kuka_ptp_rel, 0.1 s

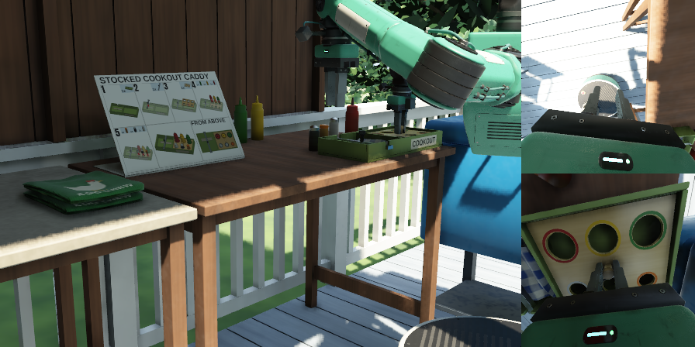R joints 97 88 -98 136 -92 89 -108, 373 -393 859, 1 -2 -100, -41 -91 1, 19. L joints 102 80 -75 124 -72 111 -87, 403 400 1027, -1 0 -100, 71 -70 0, 30. Torso joints 517. Base. Camera 83 1650 1142, 36 -91 -21, -93 -37 0

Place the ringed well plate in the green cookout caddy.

R: PTP_REL {A1 0.02, A2 -0.05, A3 0.01, A4 -0.05, A5 0.05, A6 0.21, A7 0.02}
R: GRIP(34.8)
